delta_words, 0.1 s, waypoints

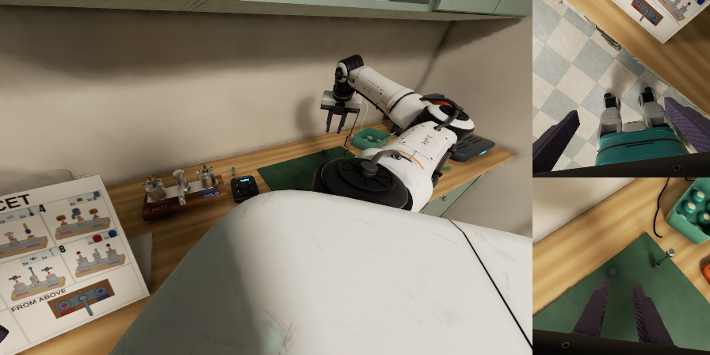R 286 321 714, 15 91 39, 93 0 -36, 34. L -231 167 -38, 0 100 0, 32 0 95, 128. Base. Head -71 39. Camera 492, 0 63 77, 100 0 0

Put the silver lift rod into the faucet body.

R right 107 down 13 away 46 tipaway 5 tipright 2 L right 0 tipaway 0 B500500500 E503500
